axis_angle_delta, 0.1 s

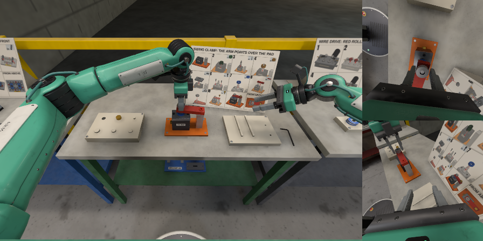R 605 -305 981, 34 74 -58, 91 -42 0, 52. L 621 -1 966, 1 0 -100, 100 1 1, 38. Base. Head 0 46. Camera 136 -2 1373, 69 0 -72, 0 -100 0

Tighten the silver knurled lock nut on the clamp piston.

left position: -0.1 0.0 0.0; rotation: 0.04 0.14 -0.99 0.3
base: 0.0 0.0 0.0
